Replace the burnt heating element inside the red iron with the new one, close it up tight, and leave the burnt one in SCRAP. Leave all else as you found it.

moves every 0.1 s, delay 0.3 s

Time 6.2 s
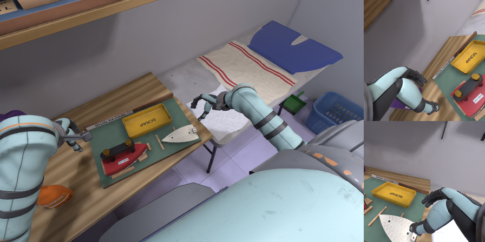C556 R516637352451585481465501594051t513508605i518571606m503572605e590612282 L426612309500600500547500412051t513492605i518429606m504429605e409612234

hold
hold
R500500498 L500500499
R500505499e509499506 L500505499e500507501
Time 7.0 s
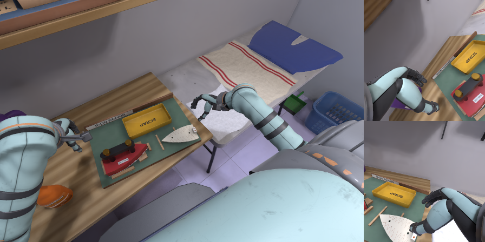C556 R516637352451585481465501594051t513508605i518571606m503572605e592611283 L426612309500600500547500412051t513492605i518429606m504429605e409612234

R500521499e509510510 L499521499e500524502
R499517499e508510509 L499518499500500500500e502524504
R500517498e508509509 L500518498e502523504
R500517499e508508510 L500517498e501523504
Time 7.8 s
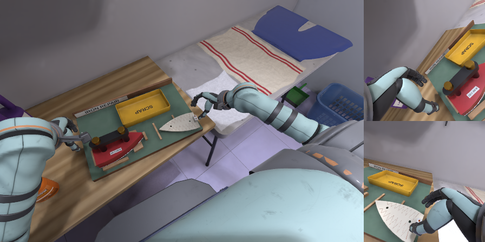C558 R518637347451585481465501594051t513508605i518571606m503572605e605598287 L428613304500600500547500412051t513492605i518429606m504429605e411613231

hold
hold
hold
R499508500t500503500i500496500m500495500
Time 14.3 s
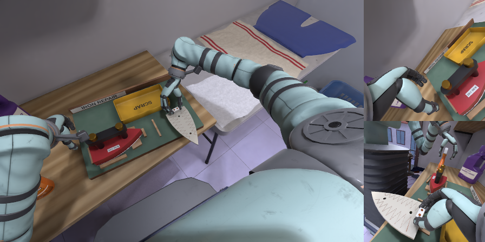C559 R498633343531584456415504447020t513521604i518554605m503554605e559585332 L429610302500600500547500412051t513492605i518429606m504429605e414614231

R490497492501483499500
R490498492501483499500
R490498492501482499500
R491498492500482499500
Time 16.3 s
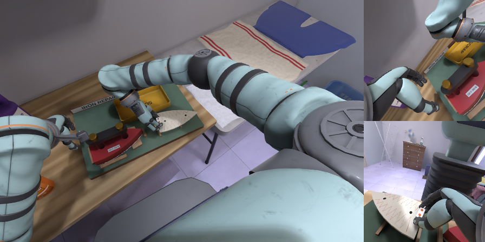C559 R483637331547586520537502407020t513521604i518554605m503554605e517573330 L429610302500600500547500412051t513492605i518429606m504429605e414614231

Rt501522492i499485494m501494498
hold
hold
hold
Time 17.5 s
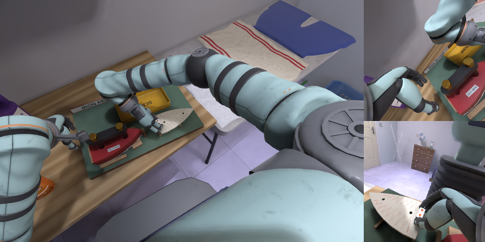C559 R483638330544587524547500412020t512521604i517554605m504554605e517573330 L429610302500600500547500412051t513492605i518429606m504429605e414614231

R500508498500501500500
R501505499
R501502499t503522493
hold
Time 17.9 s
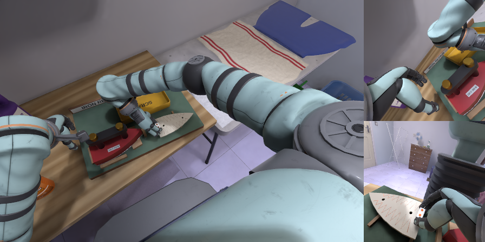C559 R482642329545587521544499410020t512521604i517554605m504555605e515576328 L429610302500600500547500412051t513492605i518429606m504429605e414614231

hold
Rt503517495i500489496m500495498
Rt501506499i500496499m500498500
Rt500499500i500501500m500501500
Rt499499500
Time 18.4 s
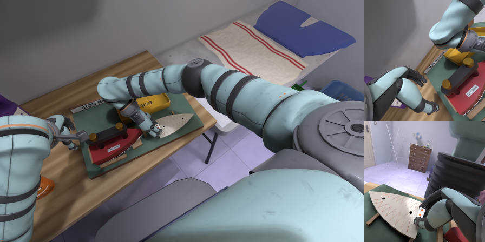C559 R482644329545587520543499410020t512521604i517554605m504554605e514578327 L429610302500600500547500412051t513492605i518429606m504429605e414614231

Rt499499500i500502500m500502500
Rt500498500i500502500m500503500
Rt500495500i500506500m500506500
Rt500490500i500511500m500511500
Rt501490500i500513500m500512500
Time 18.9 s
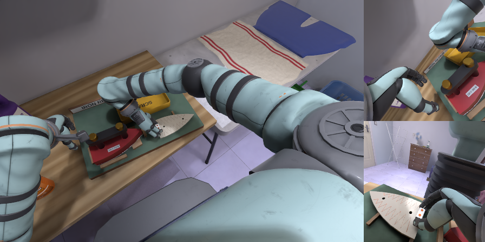C559 R482644329545587520543499410025t512519604i518556605m504556605e514578327 L429610302500600500547500412051t513492605i518429606m504429605e414614231

hold
hold
hold
hold
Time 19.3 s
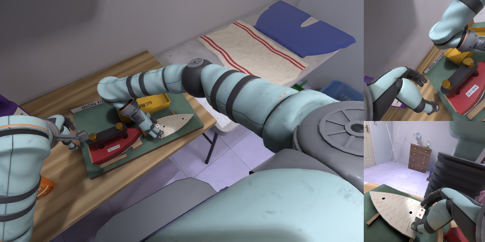C559 R482644329545587521543499410043t512511605i518566606m504567605e514577327 L429610302500600500547500412051t513492605i518429606m504429605e414614231

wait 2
R501497500
R501495500
R502488500
R504481501500502501500
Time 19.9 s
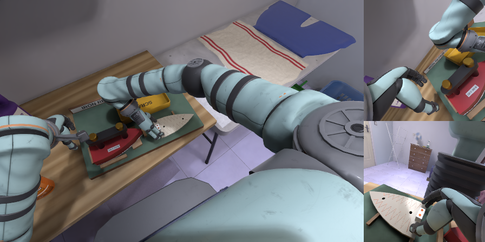C559 R482644329545587520543499410051t513508604i518571605m504571605e514577327 L429610302500600500547500412051t513492605i518429606m504429605e414614231

R506478502501507503500
R508479503501513505500
R509483504501516506500
R509487504502517506500
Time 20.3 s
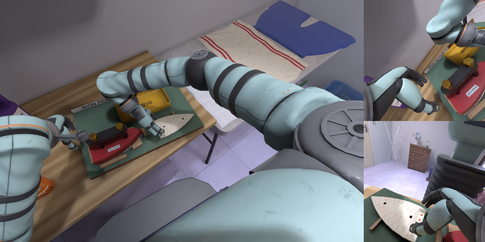C559 R483638330544587520541500409051t513508604i518571605m504571605e516574330 L429610302500600500547500412051t513492605i518429606m504429605e415614231

R508488504502518506500
R507488504502517507500
R508487504502517507500
R508487504501518506500
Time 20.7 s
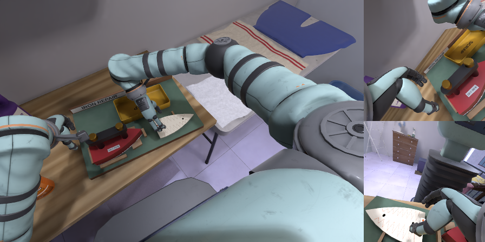C559 R486631331540591512518505402051t513508604i518571605m504571605e528570336 L429610302500600500547500412051t513492605i518429606m504429605e414614231

R508488503501517506500
R508489503502517507500
R508488503502517507500
R508488503502517506500
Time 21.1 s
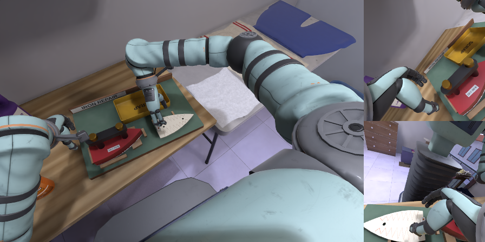C559 R489626333533594505490509401051t513508604i518571605m504571605e541568339 L429610302500600500547500412051t513492605i518429606m504429605e414614231

R508488503502517506500
R508488503502517507500
R508488503501517507500
R508488503501517507500 L501498500
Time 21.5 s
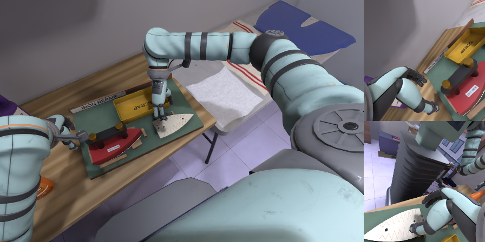C559 R492622335524597501464510407051t513508604i518571605m504571605e555567340 L429610302500600500547500412051t513492605i518429606m504429605e414614231

R507488503502518507500 L505498504500502500500
R507488503502518506500 L511499508500506500500
R508488503502517506500 L515505511500509500500
R507488502502516507500 L516512512500512500500
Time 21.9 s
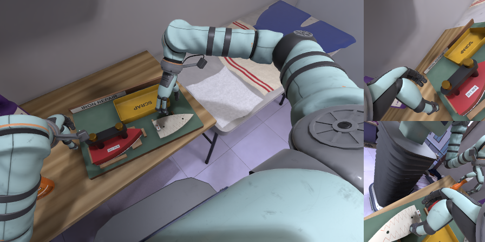C559 R495617337513599499440507420051t513508604i518571605m504571605e569566338 L430610303500600500546500411051t513492605i518429606m504429605e414614231

R506489502501514506500 L511514508501516500500
R505491501501512504500e516500492 L504512503501517500500
R502495499501507502500e509502495 L500506500501511500500
R500498499
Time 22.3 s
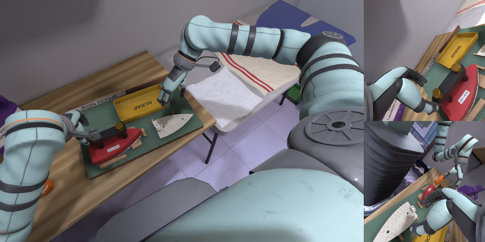C559 R498612338503600499421502439051t513508604i518571605m504571605e581564333 L436614308500600499532499405051t513492605i518429606m504429605e412612233

hold
hold
hold
hold
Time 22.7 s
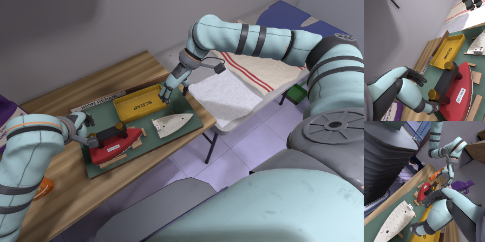C559 R499611339500600500416501446051t513508604i518571605m504571605e586563331 L436617309500600500519500402051t513492605i518429606m504429605e407610231

hold
R499499498
hold
hold
hold
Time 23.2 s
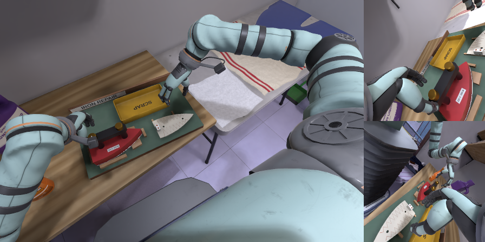C559 R499611339500600500416500446051t513508604i518571605m504571605e586563331 L436617309500600500519500402051t513492605i518429606m504429605e407610231

L499499498500507500500t500497500i500503500m500503500
L499499497499515499500t500491499i500505499
L499499497499524499500t500500499i500500499m500502500
L499499498500532500500t500494499i500505499m500504499
L499498499501532500500t500502500i500500501m500501500
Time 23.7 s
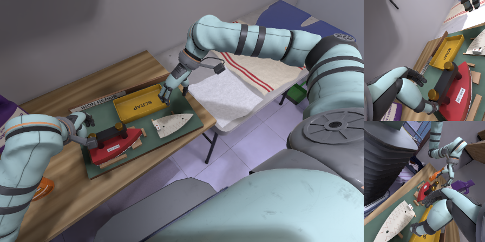C559 R499611339500600500416500446051t513508604i518571605m504571605e585563331 L436617309500600500515500401050t513492605i518429606m504429605e406609230

L499498499500528499500
L500498499500525499500i500498500
L500498499500524500500t500502500e495493503
L500498499500525500500
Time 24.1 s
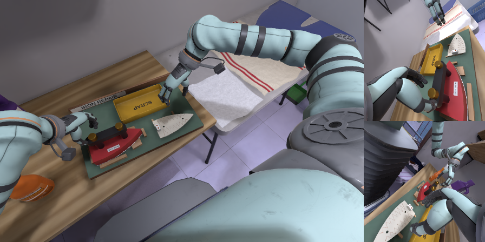C559 R499611339501600500416501446051t513508604i518571605m504571605e586563331 L436617308500600500473500404040t513486604i518434605m504433605e398604228

L500499499500525499500
L500499499500525499500
L500499499500525500500
R500498499 L500499499500525500500e500494514
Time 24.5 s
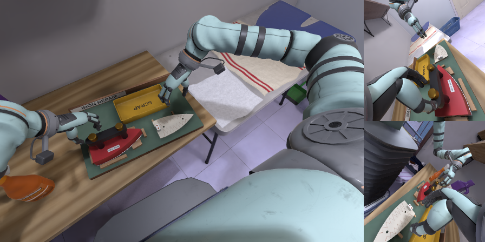C559 R499611339500600500416500446051t513508604i518571605m504571605e585563331 L436617308500600499439500421044t513489604i518432605m504432605e394600229

L500498499501527500500
L500498499501533500500
L500499499500539500500
L500499499500546500500e506480534
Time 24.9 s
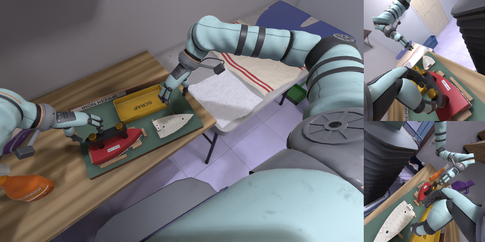C559 R499611339501600500416501446051t513508604i518571605m504571605e586563331 L436617308501600499413500450045t513489604i518432605m504432605e393597234

L500498499500551500500
L501498499500554500500
L501498499500554500500
L501498499500554500500e512463536
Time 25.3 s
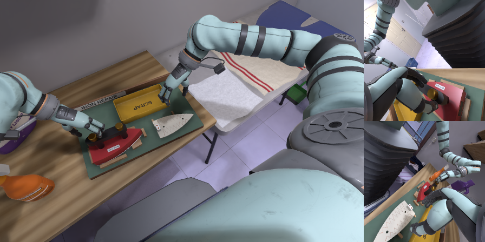C559 R499611339501600500416501446051t513508604i518571605m504571605e586563331 L436617308501600500400501507045t513489604i518432605m504432605e394590245

L501498498501554500500e511457533
L500498498501553500500e513456530
L499498498500553501500e516460526
L499498498500553501500e516466520
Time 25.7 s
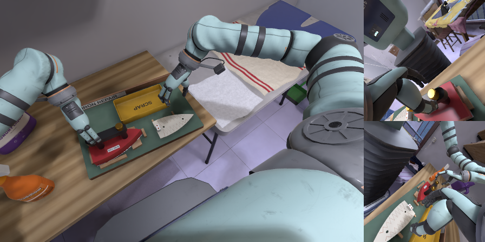C559 R499611339501600500416501446051t513508604i518571605m504571605e586563331 L436617308501600499438501578045t513489604i518432605m504432605e399576261

L500498499500553500500e513472514
L500498499500554499500e509476509
L499499498500554499500e504480505
L499499498500554500500e498488500
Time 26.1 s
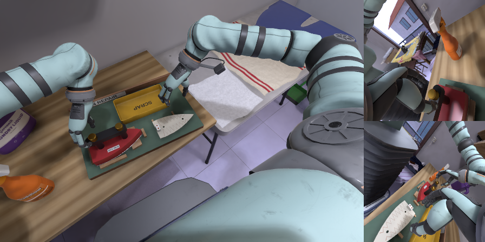C559 R499611338500600500416500446051t513508604i518571605m504571605e585563331 L436617308500600500525500597045t513489604i518432605m504432605e405555273

L500499498500552500500
L501498498500542500500
L500499498500530500500
L500499499500516499500
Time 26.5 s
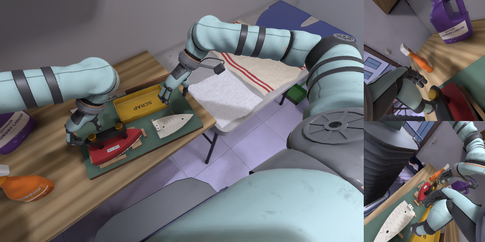C559 R499611338500600500416500446051t513508604i518571605m504571605e585563331 L436617308500600499583500555045t513489604i518432605m504432605e406549274

hold
hold
L500502499t500497500i500503500m500503500
L500506499t500491500i500509500m500508500
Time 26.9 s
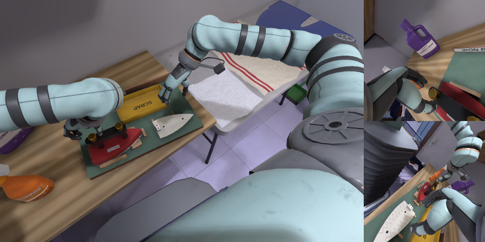C559 R499611339500600500416500446051t513508604i518571605m504571605e586563331 L436617308500600499599500510045t513489604i518432605m504432605e401554271

L500508499t500488500i500512500m500512500
L499508499t500489500i500512500m500512500
L499506499t500490500i500510500
L500503499t500497500i500505500m500505500
